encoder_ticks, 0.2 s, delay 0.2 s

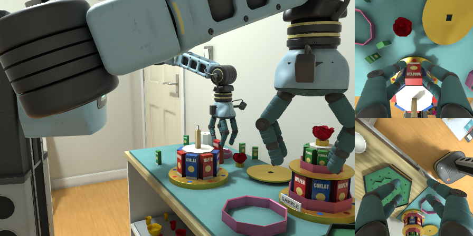R joints 85 84 -67 99 92 -108 -130, 414 -459 277, 0 0 -100, -82 58 0, 49, tips 19 -33 131, 19 33 131, -19 33 131, -19 -33 131. L joints 105 40 -117 96 -80 72 -23, 498 180 132, 0 0 -100, 26 -97 0, 29, tips 19 22 131, 19 -22 131, -19 -24 131, -19 24 131. Torso joints 668. Base. Camera 195 -814 398, 14 97 -18, 99 -15 -2
3019,3004,1286,3172,3098,817,573,49,19,-33,131,19,33,131,-19,33,131,-19,-33,131,3241,2498,721,3137,1137,2870,1783,29,19,22,131,19,-22,131,-19,-24,131,-19,24,131,668,0,0,2048

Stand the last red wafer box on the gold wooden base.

3019,3003,1286,3171,3098,817,573,50,19,-33,131,19,33,131,-19,32,131,-19,-33,131,3223,2486,720,3119,1141,2866,1771,29,19,23,131,19,-22,130,-19,-7,126,-19,8,126,668,0,0,2048
